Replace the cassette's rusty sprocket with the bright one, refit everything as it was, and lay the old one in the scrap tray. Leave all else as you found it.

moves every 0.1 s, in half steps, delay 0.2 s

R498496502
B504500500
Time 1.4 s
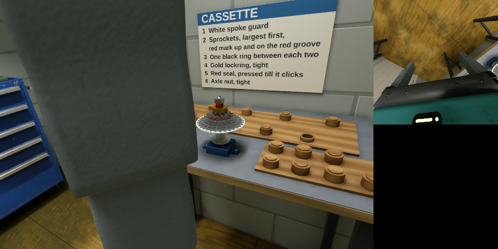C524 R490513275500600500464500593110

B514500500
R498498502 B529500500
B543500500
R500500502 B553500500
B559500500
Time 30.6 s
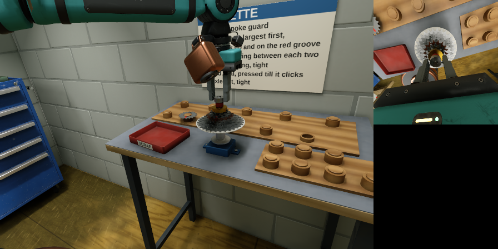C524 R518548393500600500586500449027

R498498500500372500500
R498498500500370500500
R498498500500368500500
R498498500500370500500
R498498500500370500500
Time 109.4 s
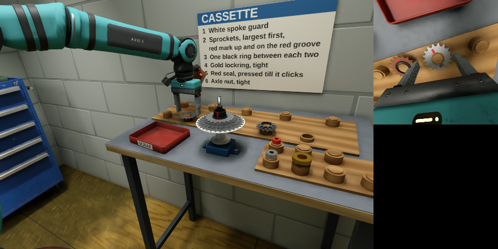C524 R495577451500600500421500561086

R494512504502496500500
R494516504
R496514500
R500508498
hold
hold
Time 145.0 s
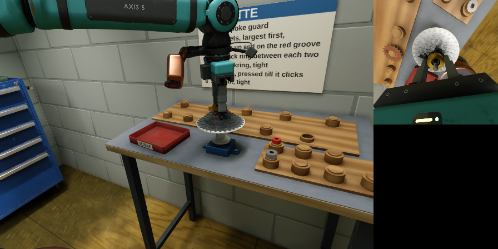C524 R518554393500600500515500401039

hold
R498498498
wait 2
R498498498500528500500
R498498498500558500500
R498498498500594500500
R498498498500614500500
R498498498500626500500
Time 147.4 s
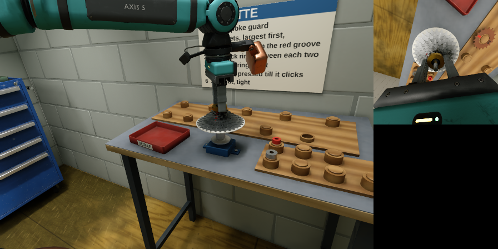C524 R518554393500600500508500600039

R498498498500630500500
R498498498500630500500
R498498498500630500500
R498498498500630500500
R498498498500628500500
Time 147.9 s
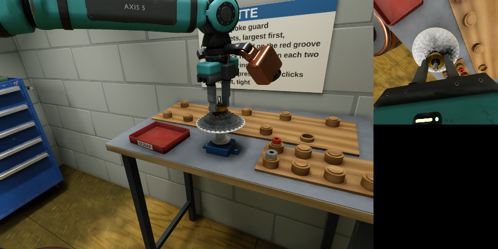C524 R518554393500600500590500544039

R498498498500628500500
R498498498500630500500
R498498498500628500500
R498498498500612500500
R498498498500590500500
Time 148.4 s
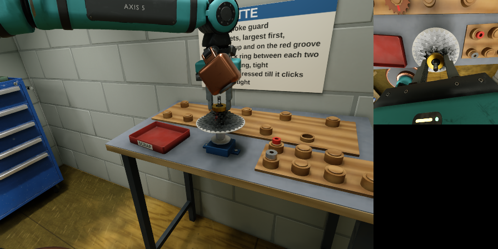C524 R518554393500600500584500446039

R498498498500556500500
hold
hold
hold
R498498498500470500510
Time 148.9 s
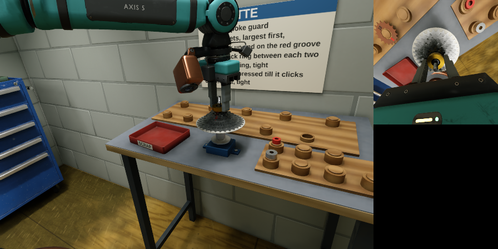C524 R518554393500600500554500416039

R498498498500436500500
R498498498498402500500
R498498500498382500500
R498496500500372500500
R498496500500370500500
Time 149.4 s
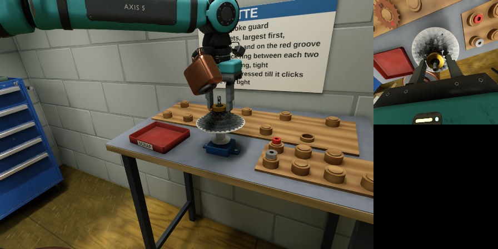C524 R518554393500600500589500454049

R498496500500370498500
R498498500500370498500
R498498500500370498500
R498498498500370500500
R498498500500370500500
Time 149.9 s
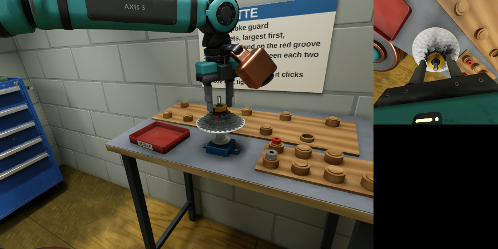C524 R518554393500600500585500553049

R498498498500370500500
R498498500502370500500
R498496498502370500500
R498496500502370500500
R498498500500370498500
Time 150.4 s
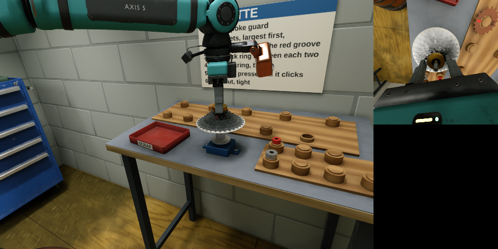C524 R518554393500600500498500600049

R498498500500368498500
R498498498500368500500
R498496498500370500500
R498498500500370502500
R498498500500370500500
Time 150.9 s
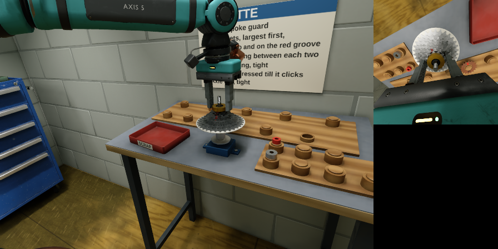C524 R518554393500600500413501549049

R498498500500370500500
R498498498500370500500
R498496500500370502500
R500498500500370502500
R500498500500370500500
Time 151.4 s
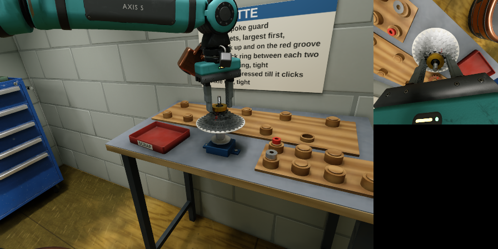C524 R518554393501600500413500450049

R498498498500370500500
R496496498498382500500
R498498500498400500500
R498498500500436500500
R498498500500468500500
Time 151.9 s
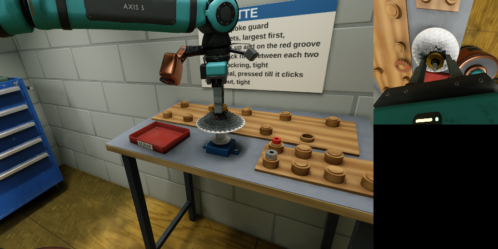C524 R518554393500600500492500400049

hold
hold
hold
R498498500500532500480
R498498500500564500500
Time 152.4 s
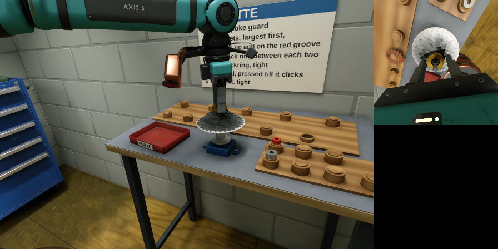C524 R518554393500600500506500400049

R498498498500598500500
R498498498500616500500
R498498498500628500500
R498498498500630500500
R498498498500630500500
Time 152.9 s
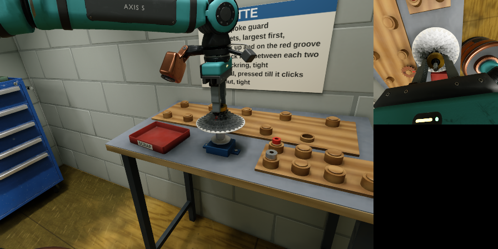C524 R518554394500600500438500421039

R498498498500630500500
R498498498500632500500
R498498498500632500500
R498498498500630500500
R498498498500630500500
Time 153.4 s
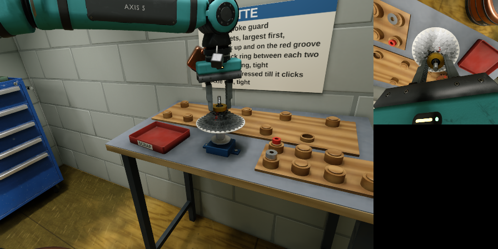C524 R518554394500600500401500513039

R498498498500630500500
R498498498500630500500
R496498498500630500500
R496498498500630500500
R496498498500632500500
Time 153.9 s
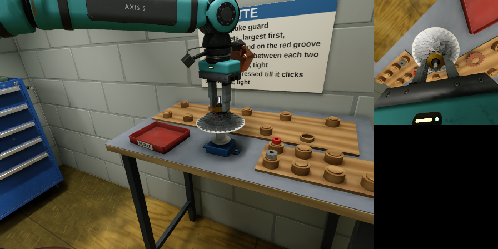C524 R518554393500600500461500592039

R496498498500632500500
R496498498500630500500
R496498498500630500500
R496498498500630500500
R496498498500630500500
